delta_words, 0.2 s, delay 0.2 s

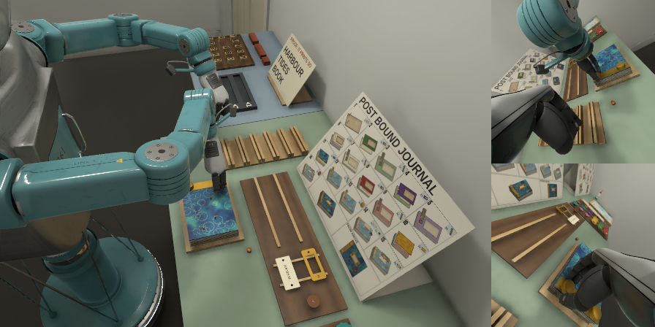R -75 720 589, -3 99 12, 24 13 -96, 31, tips 15 24 125, 22 70 126, 4 69 125. L -81 654 770, 0 100 0, -67 0 74, 0, tips 21 -44 80, 17 -46 124, 6 -44 75. Base. Camera 781, 0 74 67, 100 -1 0

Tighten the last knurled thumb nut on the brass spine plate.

R right 1 up 3 tipaway 1 ccw 37t500500500i500500500m500500500 Lt500500500i500499501m500500500
